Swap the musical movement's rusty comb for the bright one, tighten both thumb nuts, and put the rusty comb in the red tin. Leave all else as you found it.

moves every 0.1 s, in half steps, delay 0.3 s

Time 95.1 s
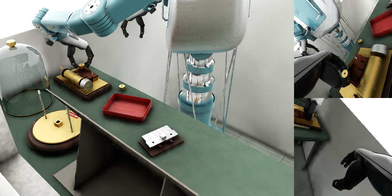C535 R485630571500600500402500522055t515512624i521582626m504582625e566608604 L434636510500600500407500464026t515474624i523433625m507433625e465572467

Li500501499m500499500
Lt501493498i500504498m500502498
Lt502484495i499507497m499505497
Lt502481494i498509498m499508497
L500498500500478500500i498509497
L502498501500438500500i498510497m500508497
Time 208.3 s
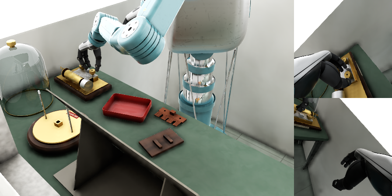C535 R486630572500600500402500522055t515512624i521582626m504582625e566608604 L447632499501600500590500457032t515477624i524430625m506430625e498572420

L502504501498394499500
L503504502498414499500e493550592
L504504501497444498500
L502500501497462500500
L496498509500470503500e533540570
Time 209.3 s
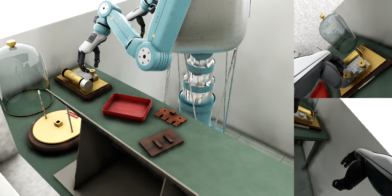C535 R486630572500600500402500522055t515512624i521582626m504582625e566608604 L446633499500600501566499575032t515477624i524430625m506430625e506604461

L503514500
L502506501500500500500
hold
hold
hold
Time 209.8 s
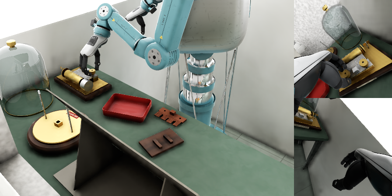C535 R486630572500600500402500522055t515512624i521582626m504582625e566608604 L447636498500600500557500582032t515477624i524430625m506430625e514608473

Lt501495500i499504500m500504500
hold
Lt500495500i500504500m501504500
Lt500496500i500504500m501504500
Lt500496500i500504500m500504500
Lt500501500i500504500m500505500
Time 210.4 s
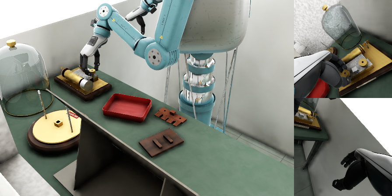C535 R486630572500600500402500522055t515512624i521582626m504582625e566608604 L447636499500600500557500582024t515473624i524434625m506434625e514608473

Li500499500m500502500
L500500500t501492498i499503499m500502499
Lt501485496i499506498m499505497
Lt501489497m499504498
L498500499500522500500t501488497i499506498m500505498
L498498499500564500500i499507498m500505498
L498498499500594500500t501487496e514484391
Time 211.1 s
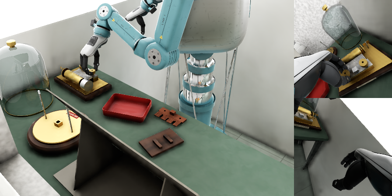C535 R486630572500600500402500522055t515512624i521582626m504582625e566608604 L447636499500600500557500582018t515470624i524437625m506438625e514608473

L498498499500606500500t501484495i499508498m500506497
L498498499500606500500t501482494m500507497
L500498500502606501500i499509497e486440375
L500498500503608500500
L500498503503608500500t501482494
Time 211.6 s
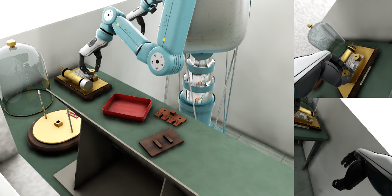C535 R486630572500600500402500522055t515512624i521582626m504582625e566608604 L446636499500600499593500537017t515469624i524437625m506439624e516604454

L501500508503608500500t499482494m500503499
L504500505501606498500t500484495i499507498
L502498504501602498500t503482494i498509497m500505498
L503498502502598497500e429430484
L502500501501594498500e433446502
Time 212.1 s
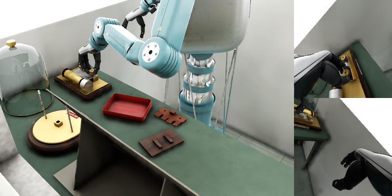C535 R486630571500600500402500522055t515512624i521582626m504582625e566608604 L446636498500600499583500445015t514469624i524438625m506440624e508585426

L502500501501596498500
L504498501501600498500
L504498501501604498500
L504498501501606498500
L504498501498608499500
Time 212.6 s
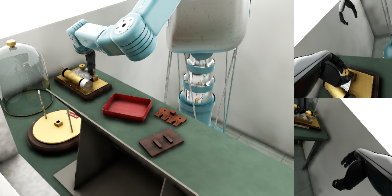C535 R486630572500600500402500522055t515512624i521582626m504582625e566608604 L446636498499600499509499400015t515468624i524437625m506440624e492571423

L503498500498608499500
L504498498497608500500
L504498498497606500500
L502498497497606500500e458486569
L502498497497606500500e458474559
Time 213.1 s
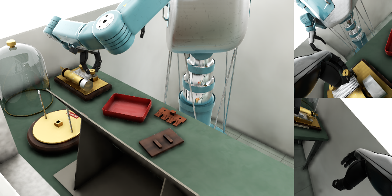C535 R486630572500600500402500522055t515512624i521582626m504582625e566608604 L446636499500600501424501435015t514468624i523437625m506439624e477574441

L502498497497606500500e458458549
L501498496497598500500e464452538
L499498494497560500500
L499498494499522502500
hold
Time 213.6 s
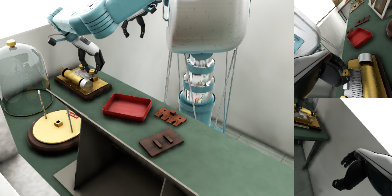C535 R486630572500600500402500522055t515512624i521582626m504582625e566609604 L446636499500600501403500525015t514469624i523437625m506439624e466568458

hold
Lt503483494
L498494496t501492498i499505499m500502499
L498490496t500501500i500499500m500499500
L498486496e495484496
L498484496499492502500t500501500i500498500m500499500e492478494
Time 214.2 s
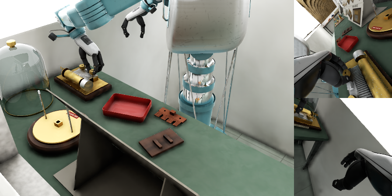C535 R486630572500600500402500522055t515512624i521582626m504582625e566609604 L446636499500600501413500550016t515469624i523437625m506439624e463565460

L500488497499456502500t501501500i500498500m500498500e499484482
L502496501500418500500t501505500i500494500m500494500e509498464
L500496500500398500500i500496500m500493500
L500498500501394498500t500504500i500497500m500495501
L500496500500394500500
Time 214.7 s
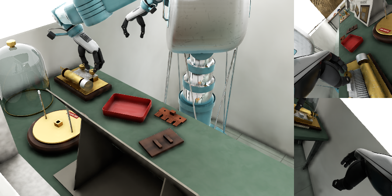C535 R486630572500600500402500522055t515512624i521582626m504582625e566608604 L446633499500600500405500531021t514471624i523434625m507437624e462561458

L500498500500394500500
L500496500502394501500
L500496500502394501500
L500498500502394501500
L500500500503396500500
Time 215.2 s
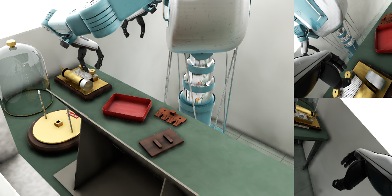C535 R486630572500600500402500522055t515512624i521582626m504582625e566608604 L446632499500600499420499440031t515476624i523431625m507430625e470563442

L501500498502404501500e546476442
L501500498502414501500
L502500501502420501500
L503500502502422501500e538512476
L503500502502422501500e548538483
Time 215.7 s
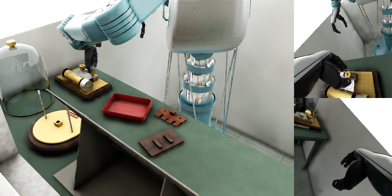C535 R486630572500600500402500522055t515512624i521582626m504582625e566608604 L446632498500600499500499400031t515476624i523430625m507430625e484560423

L502500501501414498500e555564496
L499500502500406500500e552576511
L497500500499398502500
L496502499500394503500
L498502499500392503500
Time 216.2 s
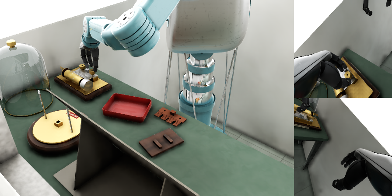C535 R486630572500600500402500522055t515512624i521582626m504582625e566608604 L447632499501600500567499426031t515476624i523430625m507430625e494565418

L500504500499392502500
L500504500498392499500
L502504501498394499500e496572612
L503504502498412499500
L503504502497438498500
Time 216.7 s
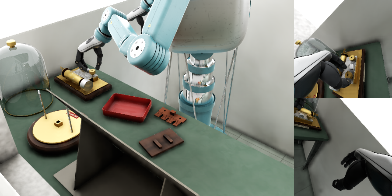C535 R486630572500600500402500522055t515512624i521582626m504582625e566608604 L446632499500600501599500512031t515476624i523430625m507430625e502587432

L502502501497456498500
L498498506499464502500e536538579
L498500503499466502500e566550605
L504506498498466499500e565540606
L504512498497476498500e540520570
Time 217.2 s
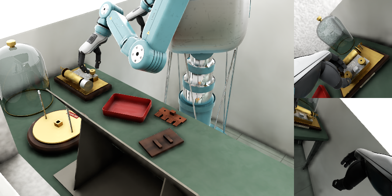C535 R486630572500600500402500522055t515512624i521582626m504582625e566608604 L446633499499600501572500569031t515476624i523430625m507430625e501600453

L503518500498490499500
L501516498
hold
L499502502500500500500
hold
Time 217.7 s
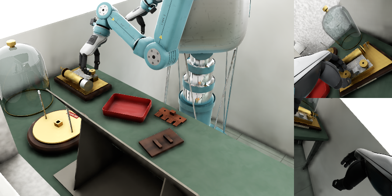C535 R486630572500600500402500522055t515512624i521582626m504582625e566608604 L446635498500600500557500582031t515476624i523430625m507430625e513607473

hold
Lt500497500i500503500m500504500
Lt500495500i500504500m500505500
Li500504500m500505500
Lt500496500i500504500m500505500
Lt500497500i500504500m500505500
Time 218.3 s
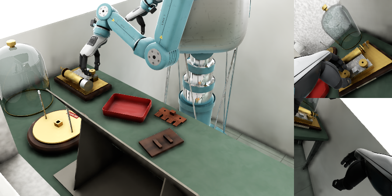C535 R486630572500600500402500522055t515512624i521582626m504582625e566608604 L446636499500600500557500582029t515476624i523431625m507431625e513607473

Lt500502500i500504500m500505500
Li500502500m500500499
Lt501493498m500503498
L502500501t502485496i499505498m499506497
Lt502479494i499509497m499510496
L500498500500512500500t502482495
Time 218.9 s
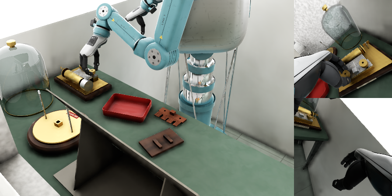C535 R486630572500600500402500522055t515512624i521582626m504582625e566608604 L446636498500600500557500582021t515473624i524437625m507438625e513607473

L500498500500550500500t501486496i499507497m500508497
L500500500499586502500t501489497i499506498m500506498
L500500500500602500500t501488497e510474380
L500500500500606500500t501486496i499507498m500507497
L500500500500606500500t501484495i498508497m500508496
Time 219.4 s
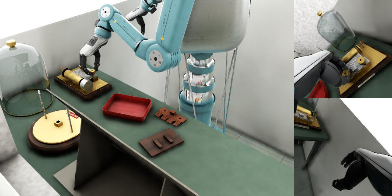C535 R486630572500600500402500522055t515512624i521582626m504582625e566608604 L446636499500600500575500567016t515470624i524438625m506439625e515607468

L500498500501606498500t501482494i498509497m500509496
L500500500501606498500
L502500504503606500500t498483494i500509497m499507497
L505500506501606498500i500510497
L504500505502604497500
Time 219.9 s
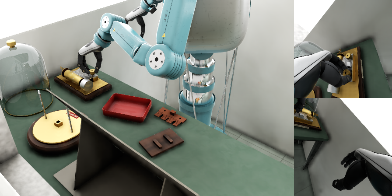C535 R486630571500600500402500522055t515512624i521582626m504582625e566608604 L446636498500600498597500477016t518470624i522436625m507441624e514596437

L503500502502598497500e426422475
L502500501501592498500e429438494
L503500500501592498500
L503500500501596498500
L503500500501600498500
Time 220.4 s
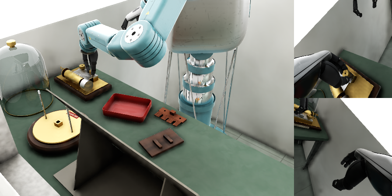C535 R486630572500600500402500522055t515512624i521582626m504582625e566608604 L446636499500600499540499408015t513469623i524438625m506440624e499575421

L503498500500604500500
L503498500500606500500
L503498500498606499500
L503498500498606499500
L501498498497606500500e447490578
